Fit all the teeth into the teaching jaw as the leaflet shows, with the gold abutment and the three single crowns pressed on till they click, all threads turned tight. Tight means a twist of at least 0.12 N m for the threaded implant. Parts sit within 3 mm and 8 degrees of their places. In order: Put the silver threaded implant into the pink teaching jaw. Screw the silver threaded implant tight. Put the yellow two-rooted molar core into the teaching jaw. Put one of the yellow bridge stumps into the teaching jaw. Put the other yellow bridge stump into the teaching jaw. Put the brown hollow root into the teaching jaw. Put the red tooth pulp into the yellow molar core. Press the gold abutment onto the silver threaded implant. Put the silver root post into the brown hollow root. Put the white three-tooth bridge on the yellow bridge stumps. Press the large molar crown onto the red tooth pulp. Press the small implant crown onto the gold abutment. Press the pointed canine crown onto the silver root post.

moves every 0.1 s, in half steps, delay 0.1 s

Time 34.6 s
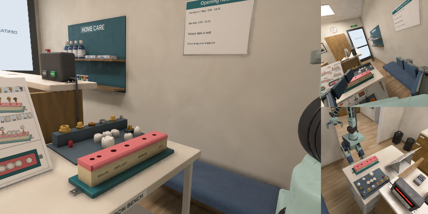C511 R590493361444507583583502556138e565428308

hold
R504502515
R508504538496500497500
R514506565494500497500
R521508586493502495500
R521510598491504494500
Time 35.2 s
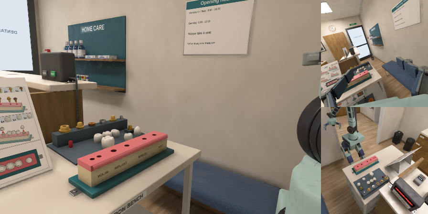C511 R592494371444510582582502557138e566428308

R516510606491504494500
R503512610491504493500
R491514606491504493500
R474516601489504492500
R459516595489506492500
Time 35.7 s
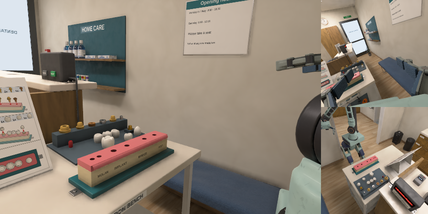C511 R593497399445520581583502556138e571428311

R443518590489506490500
R430518582487504490500
R424518571487504492500
R415518565487504492460
R410518557487504490460
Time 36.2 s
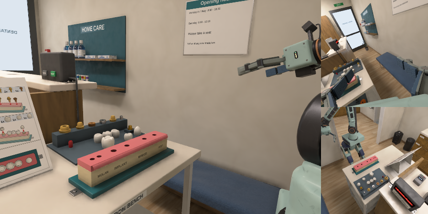C511 R573503424449535579584502554137e565428312

R405518552489504490460
R402518545489502490460
R402518541487502490460
R401518539487502492460
R397518538487502492460
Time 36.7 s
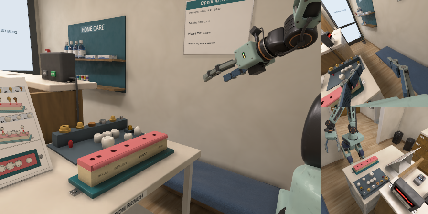C511 R547507436454547575585501552074e562428311

R401520537487502492468
R399520535487502492500
R406520530489502492500
R415518525491502493500
R426516523493502495500
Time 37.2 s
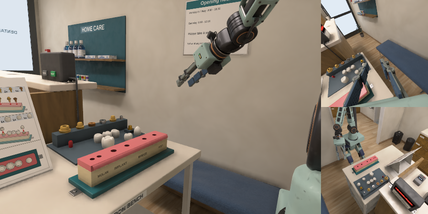C511 R524513444458558570586501551042e566429319

R434512522495500495500
R442510519496500497500
R449508514496500497500
R451512513494502497500
R445514514494502497500
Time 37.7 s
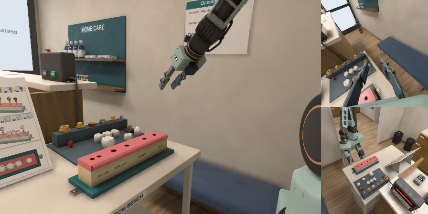C511 R508516449461563567587500550042e565431330

R437518514494500497500
R435518514492500497500
R429522515493500495500
R412528518491502494500
R402534521491502494500
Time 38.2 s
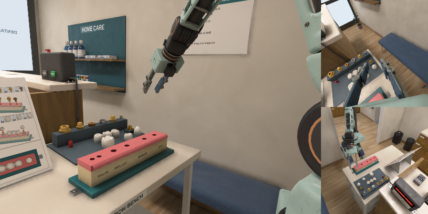C511 R490522454464569562587500549042e551434337

R398534518491502494500e399542524
R400534517493502495500e392550517
R397536514493500495500e391560513
R400538515494500497500e397568510
R400538515e402574505
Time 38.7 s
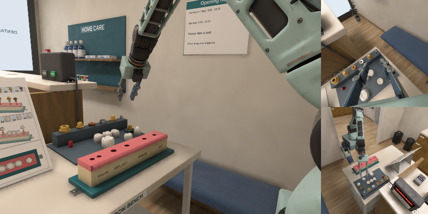C511 R461532459469577556588500548042e518451345

R403538513500500500500e413576502
R419532511e429570503
R440524509e447556500
R461516504e468538499
R479508503
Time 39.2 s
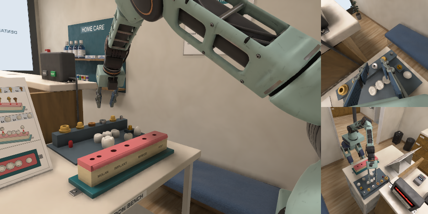C511 R441540461470578555588500548042e501466346

hold
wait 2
R500500500
hold
hold
R500516502e490512498
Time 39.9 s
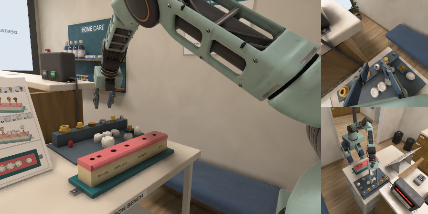C511 R440540461469577556588500548042e500469346

R497534506e484522501
R494550509e485528508
R496552512
R496548510
R495540507
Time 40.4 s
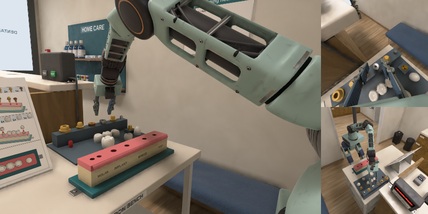C511 R439551464469577556588500548042e496476348

R497526504
R499518504
R500508502
hold
R500500498500500500460
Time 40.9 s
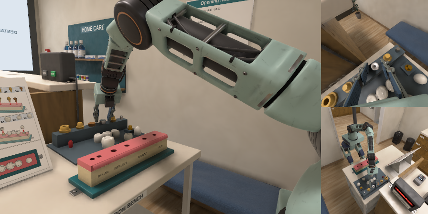C511 R438556465469577556588500548042e496478349

R500500498500500500460
R500500500500500500460
R500498500500500500465
hold
R500500500
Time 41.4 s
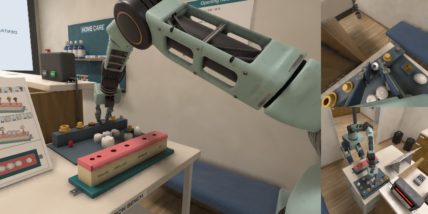C511 R438556464469577556588500548025e496478349

hold
hold
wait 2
Re484516487
R502500500e475528480
R500500500e473532479
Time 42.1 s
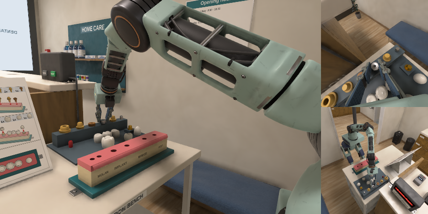C511 R438556464469577555588500548025e494479348

R502500502502502500500e475530478
R500498502e475534482
Re475540482
R500482502
R500460500e497498493
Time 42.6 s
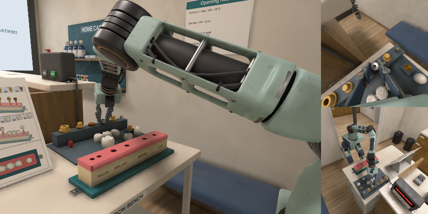C511 R438556464469577556588500548025e488488343

R502444498e503484494
R503442494500498500500e506478491
R510450473500496500500e505460470
R523462443500494500500
R533470418500490498500
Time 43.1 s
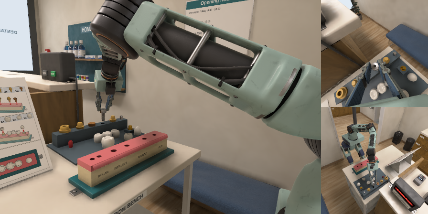C511 R440543460468577555587500550025e488483340

R539476407500488498500
R542482403498488498500
R542486399498488498500e537430423
R542488399498486498500e544434426
R540490401498484498500
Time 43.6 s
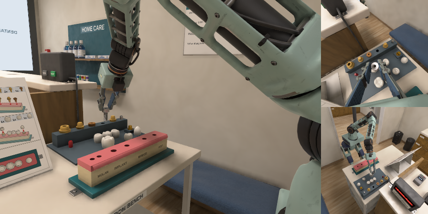C511 R450537435461576552580500559025e495462318

R540490401498484498500
R542488399498486498500
R542488399498486498500
R542492401498486498500e583448448
R539494405498486498500e584456453
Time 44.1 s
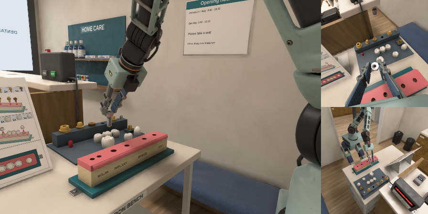C511 R463533406454576546571500571025e519441299

R538498403498486498500e592462456
R536504415498488498500e581472464
R531512430498492500500e561482471
R520516453498494500500e541488484
R510516477e522492503
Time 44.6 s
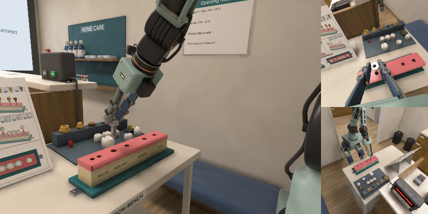C511 R471535386451577541564500577025e537434291

R503512494e507496509
Re501498504
hold
hold
hold
R498510500
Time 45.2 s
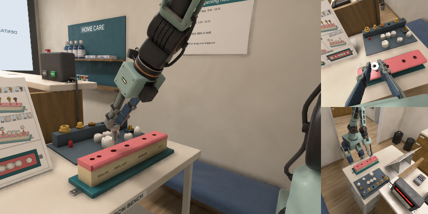C511 R472537384451577541564500577025e540433292

R496520499
R498524500
R498522498
R498524498
R498526498500500498500e496500524
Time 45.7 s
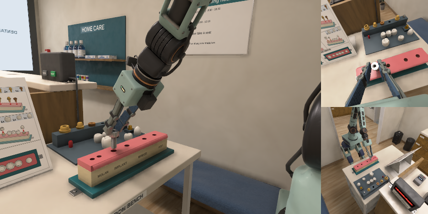C511 R471542384450577541564500577025e542431299

R500530498e478506511
R502530498
R500530500
R500526500
R500516500
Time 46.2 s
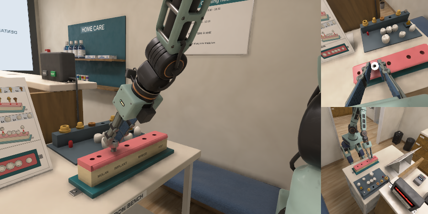C511 R470550384451577541564499577025e534434299

hold
hold
R500500500500500500500
hold
hold
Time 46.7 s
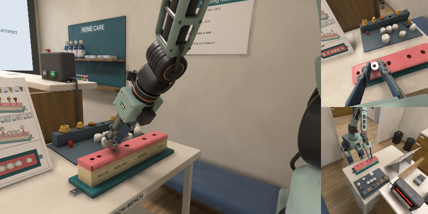C511 R470550384450576541564500577025e531435298

hold
R498500500500500500523
hold
hold
hold
hold
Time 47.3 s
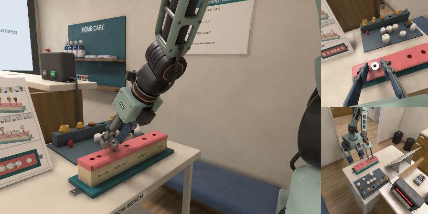C511 R470550384450576541564500577048e530435298

R500504498493500495500e510494516
R496502499490500488500e507494519
R493498505486500486500
R491498505483498481500
R495500505480500475500
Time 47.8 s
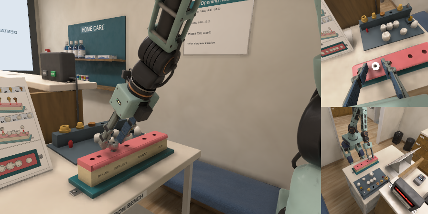C511 R470550384456582536564501577048e530435300

R493500505480500473500
R493500507478500472500
R495502507476502474500
R495502505478502474500
R498504500480500475500
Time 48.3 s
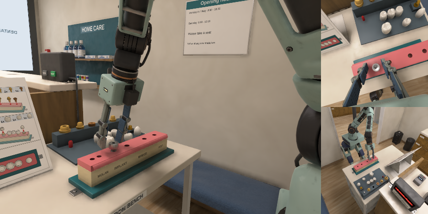C511 R468550386478596518564500577048e509448297

R503504496479498476500
R507502495481500479500
R507500495484482483500
R501500496493440491500
R500500500498404498500
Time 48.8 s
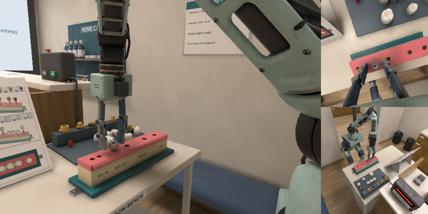C511 R469551385500600500560500580048e499457306

R500500500500390502500
R500500500498388502500
R498498500500386500500
R498498500500388500500
R500500498500388502500
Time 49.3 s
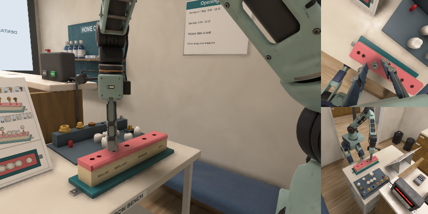C511 R469551385501600500467501594048e506450313

R500500500498388502500
R500500500498388500500
R498500500500388500500
R500500500500390502500
R500500498500388502500
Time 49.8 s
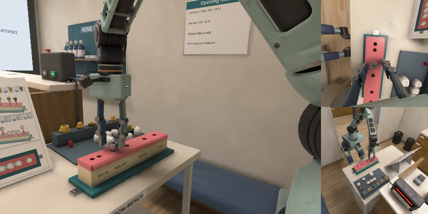C511 R469551385501600500402501519048e514445319

R500500500500388500500e518492517
R500500500500388500500
R498500500498386500500
R500500500498388500500
R500500500500388502500
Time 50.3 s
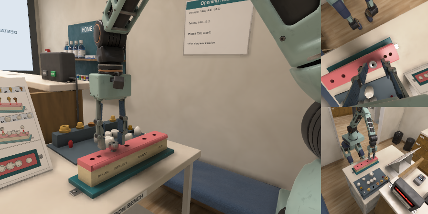C511 R469551385501600500435500424048e519442325

R500500500500390502500
R500498498500390500500
R500500500500388500500e510498512
R500500500500388500500
R500500498498390500500
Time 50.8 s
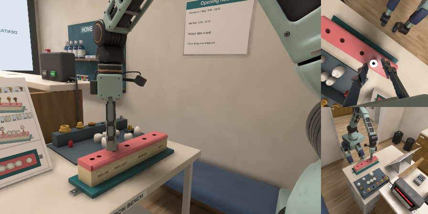C511 R469551385500600500534500406048e524441330

R500500500498388502500
R500500500500388502500
R500500500500390502500
R498500500500390500500
R500500500500390500500
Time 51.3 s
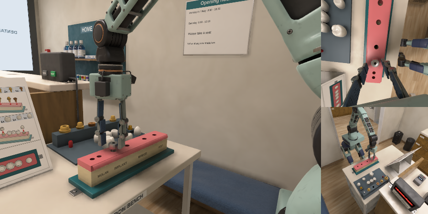C511 R469551385500600499598500482048e528440335

R500500500500400502500
R500498500500428502500
R500500500500452500500e502500500
R498500498500460500500
R498500498500462500500
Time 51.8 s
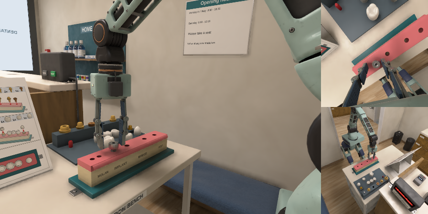C511 R469551385501600500583500557048e530440338

R502500500500464500500e518502525
R500500500500470502500e530504539
hold
hold
hold
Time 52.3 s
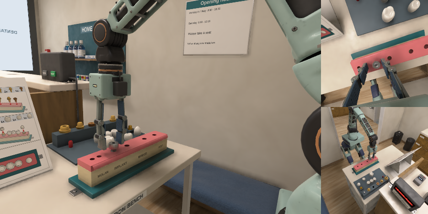C511 R469551385500600500564500577048e535441343

hold
hold
hold
R507502505
R511502508500500500460e509500507
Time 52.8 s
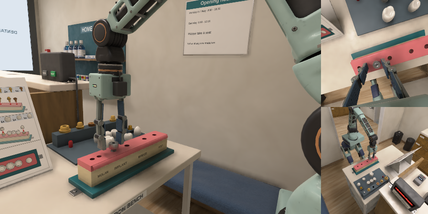C511 R469551385500600500564500577048e535441343

R509500506500500500460
R504500501500500500460
R500500498500500500462
hold
R500500502
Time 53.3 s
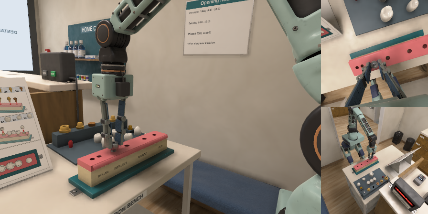C511 R471551386500600500564500577025e536441343

hold
hold
R500502502500520500500
R500504502500558498500
R500504502500584498500
R500506502500594498500
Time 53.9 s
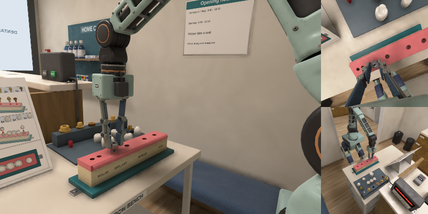C511 R471551386500600500577500564025e535441343

R502504502500594498500
R502504502500594498500
R502504502500596498500
R502506502500596498500
R502504502500596498500
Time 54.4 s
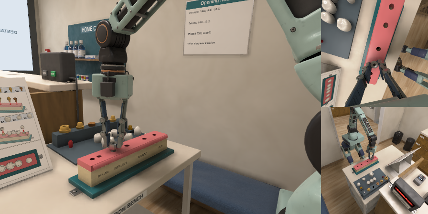C511 R471551386500600499597500474025e532440338

R502504502500596498500
R502504502500594498500
R502504502500594498500
R504506503500594498500
R504504503500594498500
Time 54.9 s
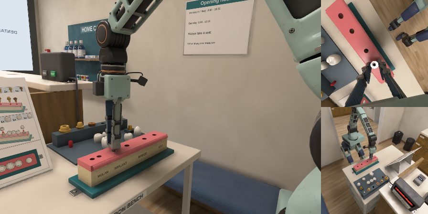C511 R470551386499600500542500409025e529440335

R504504503498594498500
R504504503498596498500
R504504503500594498500
R504504503500596498500
R504504503500594498500
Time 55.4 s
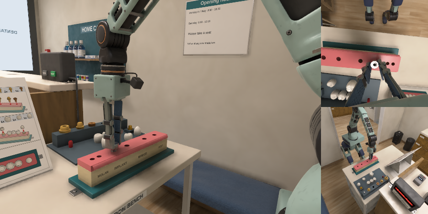C511 R470551386500600500458500409025e526441331

R504504503500596498500
R504504503500596498500
R504504503500594498500
R504502503500594498500
R504504503500594498500
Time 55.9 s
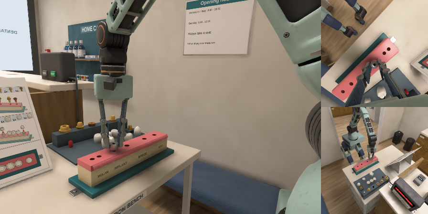C511 R470551386500600500406500466025e523441328

R504504503500594498500
R504504503500596498500
R504504503500596498500
R504502503500594498500
R504502503500596498500
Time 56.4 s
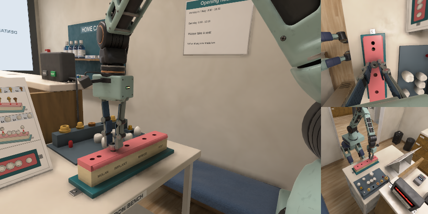C511 R470551386500600500418500557025e519443324

R504504503500596498500
R504504503500594498500
R503504505500594498500
R503504505500594498500
R503504505500596498500
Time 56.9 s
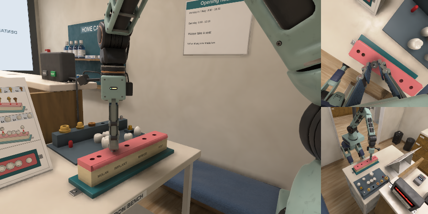C511 R470552385500600500482500598025e515444320

R503502505500594498500
R503502505500594498500
R503502505502574498500
R503502505502538498500
hold
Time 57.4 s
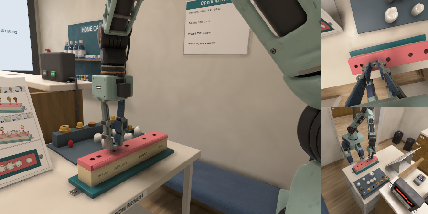C511 R470552385500600499560501580025e510447315

hold
R500500500500500500500
hold
hold
hold
R500500502500500500513
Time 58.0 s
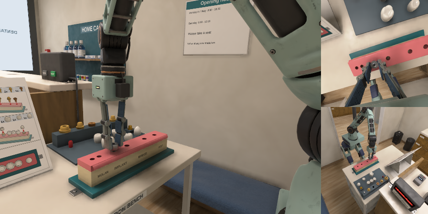C511 R470552385500600499563501578025e510447315

hold
hold
hold
R500500498500498500500
R502502500500464498500
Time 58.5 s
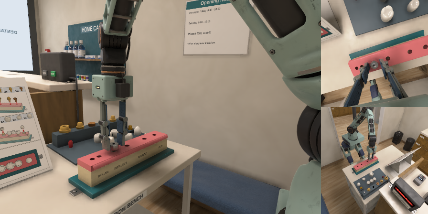C511 R470552386500600499563501578038e510447315

R504502503500420498500
R503502505500396500500
R502500502500388502500
R500500500500386502500
R498500500500390500500
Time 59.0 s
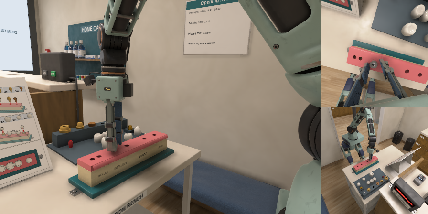C511 R471552386501600500497500600038e514445320

R498500500500390500500
R500500500498390500500
R502498500498390500500
R500498500500388502500
R500500500500388502500
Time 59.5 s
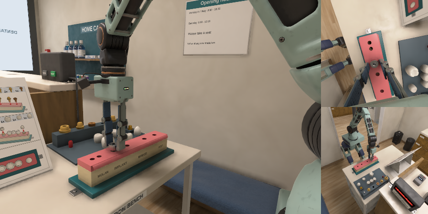C511 R471552386501600500412501548038e520442326

R500500500500388500500
R500500500500390500500
R500500500498390500500
R500500500498388500500
R500500500500390500500
